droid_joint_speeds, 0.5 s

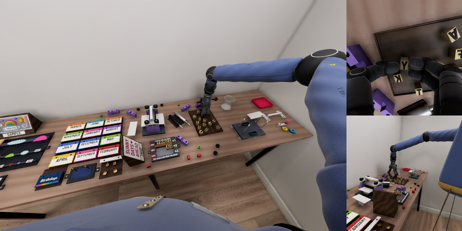R joints 94 22 -117 82 -65 6 -39, 860 -121 29, 0 0 -100, -99 -17 0, 18, tips 0 -21 159, 15 19 160, -15 19 160. Torso joints 807. Base. Camera 137 9 754, 66 12 -75, 18 -98 0

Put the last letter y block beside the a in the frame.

[0.00, 0.00, 0.00, 0.00, 0.00, 0.00, 0.00, 0.95, 0.000, 0.010, 0.000, 0.000, -0.009, 0.000, 0.000, -0.010, 0.000, 0.000, 0.000, 0.000, 0.000]
